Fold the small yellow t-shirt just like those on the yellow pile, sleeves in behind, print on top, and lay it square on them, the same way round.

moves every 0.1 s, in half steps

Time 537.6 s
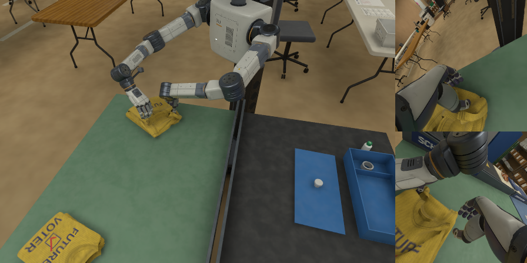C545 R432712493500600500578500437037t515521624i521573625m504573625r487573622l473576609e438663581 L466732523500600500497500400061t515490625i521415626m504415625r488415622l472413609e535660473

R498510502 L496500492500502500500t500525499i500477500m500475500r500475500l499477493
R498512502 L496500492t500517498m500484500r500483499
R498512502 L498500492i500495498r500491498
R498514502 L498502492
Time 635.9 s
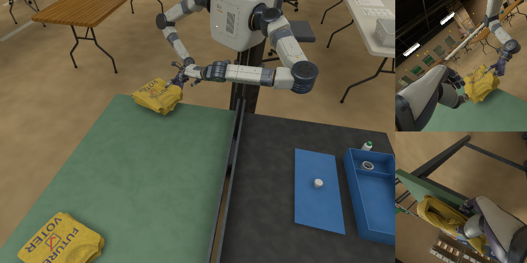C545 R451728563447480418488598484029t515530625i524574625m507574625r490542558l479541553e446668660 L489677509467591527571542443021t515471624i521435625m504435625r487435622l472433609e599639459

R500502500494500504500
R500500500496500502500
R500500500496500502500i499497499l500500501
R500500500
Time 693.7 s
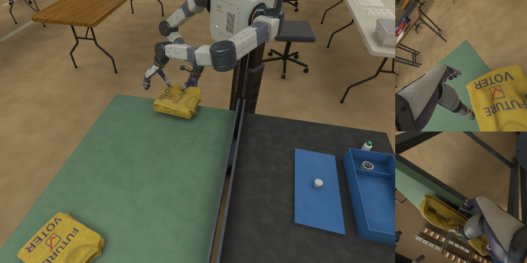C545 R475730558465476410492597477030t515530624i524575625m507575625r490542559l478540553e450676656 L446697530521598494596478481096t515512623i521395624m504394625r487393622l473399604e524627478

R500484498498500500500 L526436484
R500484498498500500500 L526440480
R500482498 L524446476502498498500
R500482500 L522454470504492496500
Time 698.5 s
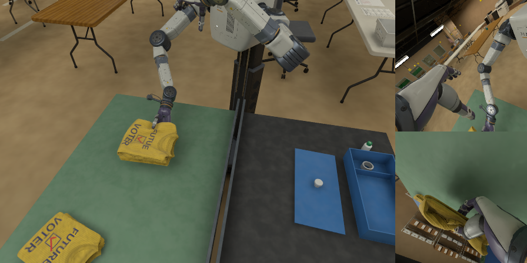C545 R447716464479474406495597475030t515530624i524575626m507576625r490542559l478540553e446665585 L493597497475592529559539429096t515512623i521395624m504394625r487393622l473399604e580612456

R514498476
R514498474
R516498476
R516500478
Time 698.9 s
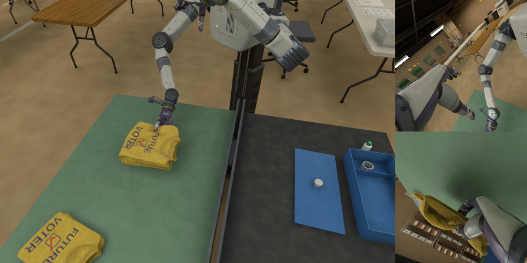C545 R450715459479474406495597474030t515530624i524575626m507576625r490542559l478540553e450665581 L493597497475592529559539429096t515512623i521395624m504394625r487393622l473399604e580612456

hold
R504500496
hold
R500498500
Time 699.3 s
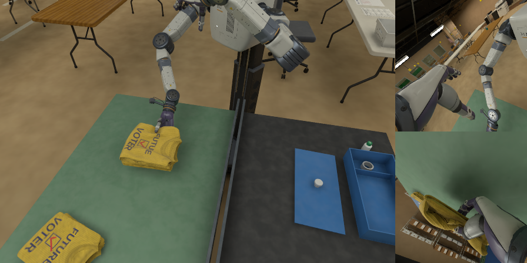C545 R450716458479474406495597475030t515530624i524576626m507576625r490542559l478540553e451665579 L493597497475592529559539429096t515512623i521395624m504394625r487393622l473399604e580612456

hold
hold
hold
hold
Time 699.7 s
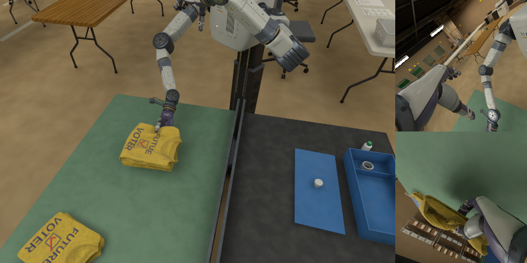C545 R450716458479474406495597475030t515530624i524575626m507576625r490542559l478540553e451665579 L493597497475592529559539429096t515512623i521395624m504394625r487393622l473399604e580612456

hold
hold
hold
hold
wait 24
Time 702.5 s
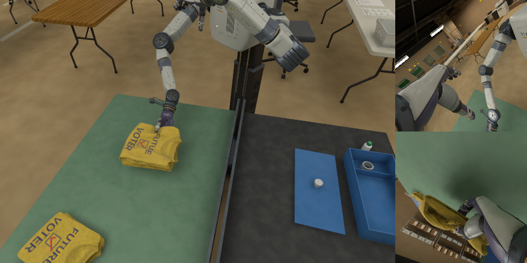C545 R450716458479474406495597475030t515530624i524576626m507576625r490542559l478540553e451665579 L493597497475592529559539429096t515512623i521395624m504394625r487393622l473399604e580612456

hold
hold
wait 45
R498500502498502500500
hold
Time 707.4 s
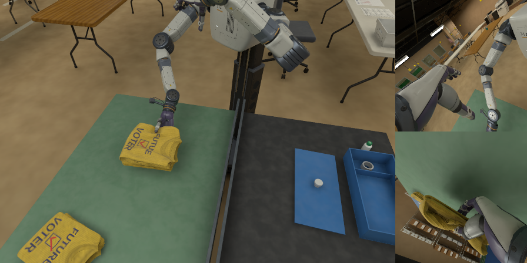C545 R450716458479474406495597475030t515530624i524576626m507576625r490542559l478540553e451665579 L493597497475592529559539429096t515512623i521395624m504394625r487393622l473399604e580612456

R496500502 B500500501
R496498502 B500500502
R496498504 B500500503
R494498506500502500500 B500500504
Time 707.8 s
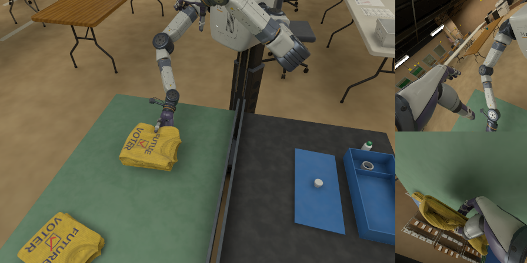C545 R450716458479474406495596474030t515530624i524576626m507576625r490542559l478540553e451666579 L493597497475592529559539429096t515512623i521395624m504394625r487393622l473399604e581612456

R492500506 B500500504
R492500506500502500500 B500500504
R490500508 B500500505
R488498510500502500500 B500500506
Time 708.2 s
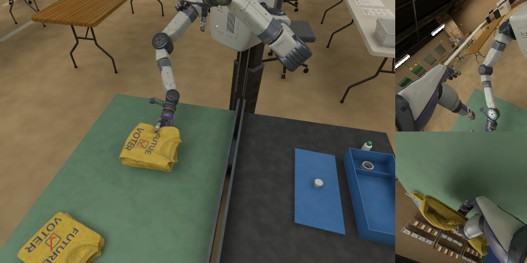C545 R450716458479474406495597475030t515530624i524576626m507576625r490542559l478540553e450665579 L495597496474592529560539430096t515512623i521395624m504394625r487393622l473399604e582612456

R488498510498504500500 B500500506
R488498510 B500500507
R488500512500502500500 B500500507
R484500514500504500500 B500500508
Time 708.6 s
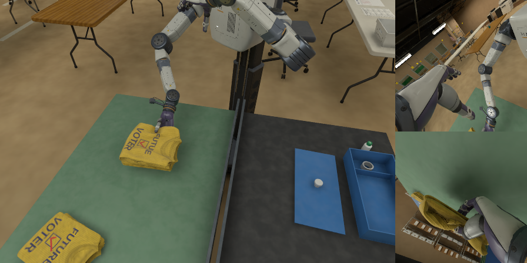C545 R450716458479474406495597474030t515530624i524575626m507576625r490542559l478540553e449665578 L497597495474592528561539431096t515512623i521395624m504394625r487393622l473399604e585612457

R482500514 B500500509
R482498514498504500500 B500500509
R482498514500504500500 B500500510
R480500516500504500500 B500500510
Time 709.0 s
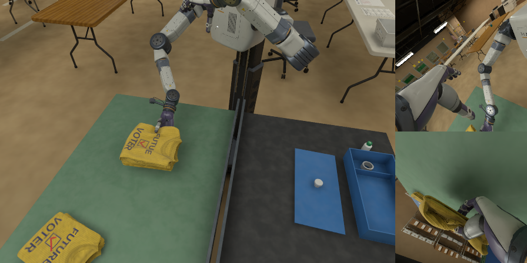C545 R450716458478474406495597474030t515530624i524575626m507576625r490542559l478540553e447665578 L499597493473592528563539433096t515512623i521395624m504394625r487393622l473399604e589612458

R478500518500504502500 B500500511
R478500518498506500500 B500500512
R478498518498506500500 B500500512
R476498520500506500500 B500500512
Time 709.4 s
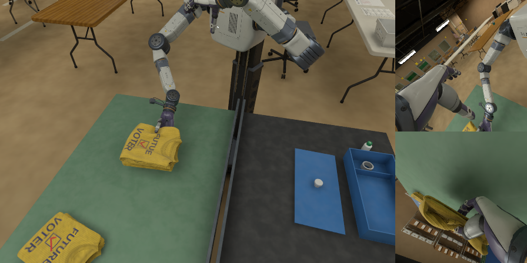C545 R450716458478474406495597474030t515530624i524576626m507576625r490542559l478540553e446665577 L503597491472592526566539435096t515512623i521395624m504394625r487393622l473399604e594612459

R474498522500506500500 B500500513
R472500522 B500500514
R474500522498506500500 B500500514
R472500522498506500500 B500500514
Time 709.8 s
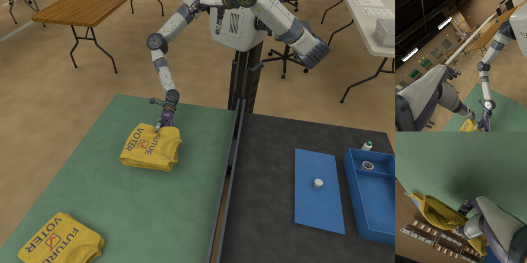C545 R451716458479474406495597475030t515530624i524576626m507576625r490542559l478540553e443665576 L508597489471592525568539438096t515512623i521395624m504394625r487393622l473399604e600612461

R470498524500508500500 B500500515
R470498526500506500500 B500500516
R470498526500506500500 B500500517
R468500526498508500500 B500500517
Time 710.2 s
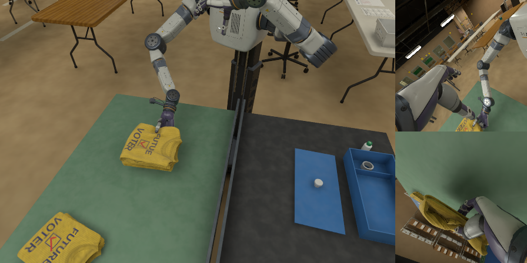C545 R451716458479475406496597475030t515530624i524576626m507576625r490542559l478540553e441664575 L513597486470592524571539441096t515512623i521395624m504394625r487393622l473399604e606612463

R466500527498508500500 B500500517
R466500529500508502500e480494520 B500500517
R466498529500508500500e480492520 B500500518
R464498529498508500500e482494524 B500500519
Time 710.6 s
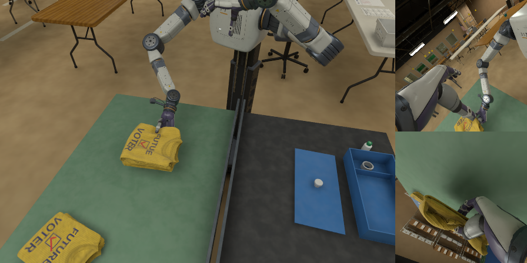C545 R451716457479474406495597475030t515530624i524576626m507576625r490542559l478540553e438664573 L518597484468592522574539445096t515512623i521395624m504394625r487393622l473399604e613613466

R464500531498508500500 B500500519
R462500531500508500500 B500500519
R462498531500508500500 B500500519
R460498531498508500500 B500500520
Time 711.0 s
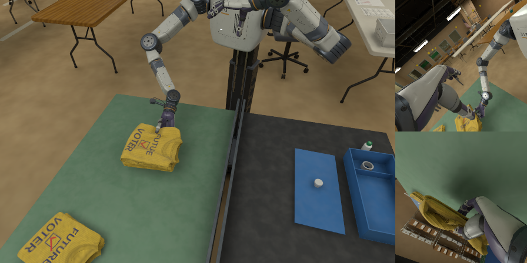C545 R451716457479474406496597475030t515530624i524576626m507576625r490542559l478540553e436663571 L525597482467592520577539449096t515512623i521395624m504394625r487393622l473399604e621612469

R460500533498508500500 B500500520
R461500535500510500500 B500500521
R459498535500510502500 B500500521
R461498535500508500500 B500500521
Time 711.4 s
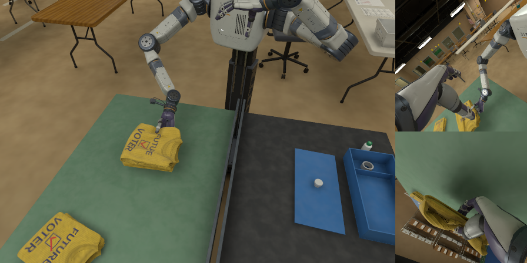C545 R451716457479474406495597475030t515530624i524576626m507576625r490542559l478540553e434662569 L533597480466592518580539455096t515512623i521395624m504394625r487393622l473399604e629612474

R459500535498508500500 B500500522
R459500535498510500500 B500500522
R457500537498510500500 B500500522
R457498535500510500500 B500500522
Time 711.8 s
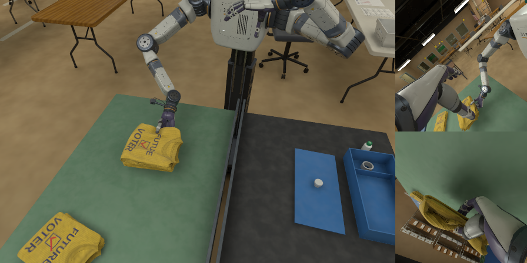C545 R452716457479474406495597474030t515530624i524576626m507576625r490542559l478540553e432661568 L539597479465592516583539460096t515512623i521395624m504394625r487393622l473399604e637612479

R455500537500510500500 B500500523
R455500539500510500500 B500500524
R455500539498510500500e480490530 B500500524
R457498537498510500500 B500500523
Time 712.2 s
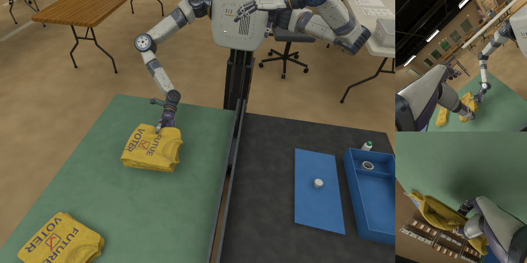C545 R452716457479474406496597475030t515530624i524576626m507576625r490542559l478540553e430660565 L549597478464592513586539467096t515512623i521395624m504394625r487393622l473399604e645612485

R455498537498510500500 B500500523
R453500539500510500500 B500500524
R455498539500510500500 B500500525
R455498539500510502500 B500500525
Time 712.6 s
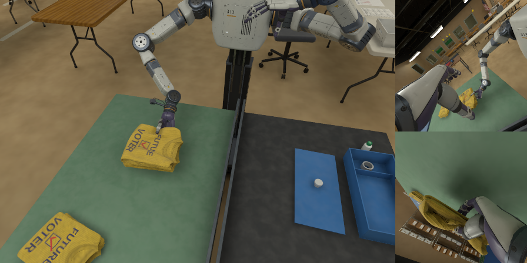C545 R452716457480474405496597475030t515530624i524576626m507576625r490542559l478540553e428658562 L557597478463592510588539473096t515512623i521395624m504394625r487393622l473399604e653613491

R453498539498512502500 B500500524
R453500539498512500500 B500500524
R453500541498510500500 B500500525
R453500541500510500500 B500500525
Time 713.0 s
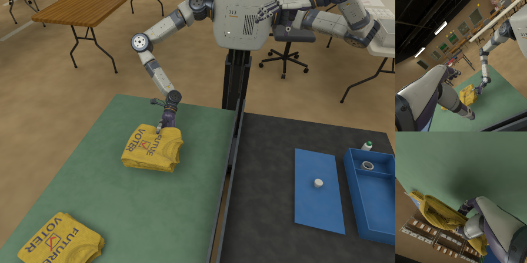C545 R452716456480474406495597474030t515530624i524576626m507576625r490542559l478540553e427656559 L566597478462592507590539480096t515512623i521395624m504394625r487393622l473399604e660613499

R453498539500510500500 B500500525
R453498539500512500500 B500500525
R451500541498512500500e484484526 B500500525
R451500541498510500500 B500500525
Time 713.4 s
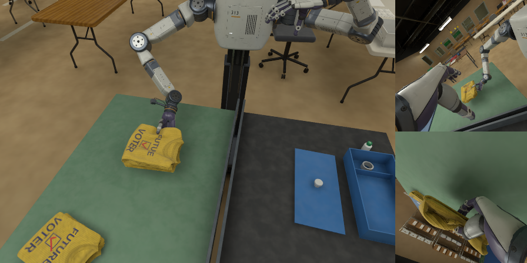C545 R453716456480474406495597475030t515530624i524576626m507576625r490542559l478540553e426653555 L575597479462592504591539487096t515512623i521395624m504394625r487393622l473399604e667612507

R451498539498510500500 B500500525
R453500539500510500500 B500500525
R453500541500512500500 B500500525
R451500541500512500500 B500500525
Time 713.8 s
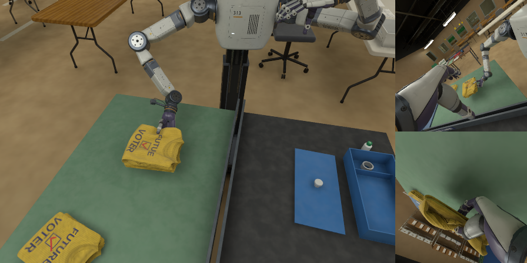C545 R453716456480474405496597475030t515530624i524576626m507576625r490542559l478540553e425650551 L584597481461592501592539494096t515512623i521395624m504394625r487393622l473399604e674612516

R451498539498510500500 B500500525
R453498539498510500500 B500500525
R453500541500510500500 B500500525
R451500541500512500500 B500500525
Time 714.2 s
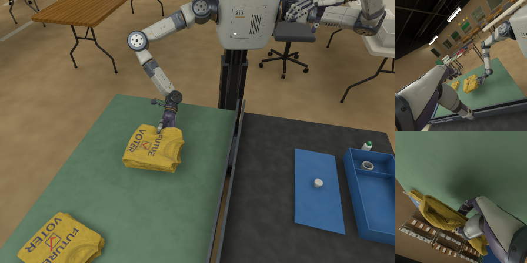C545 R453716456481474405496597475030t515530624i524576626m507576625r490542559l478540553e426647547 L593597483461592498592539501096t515512623i521395624m504394625r487393622l473399604e679612525

R451500541500512500500 B500500525
R453498539498510500500 B500500524
R453500539498510500500 B500500525
R453500537498510502500 B500500525
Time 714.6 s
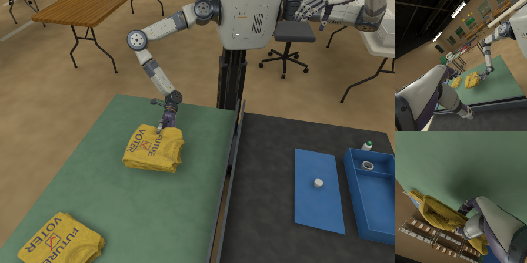C545 R453716456480474405496597474030t515530624i524576626m507576625r490542559l478540553e426643542 L600597486462592496592539507096t515512623i521395624m504394625r487393622l473399604e684612535

R453498539500512500500 B500500525
R453498539500512500500 B500500524
R455498539500510500500 B500500523
R455500537500510500500 B500500524
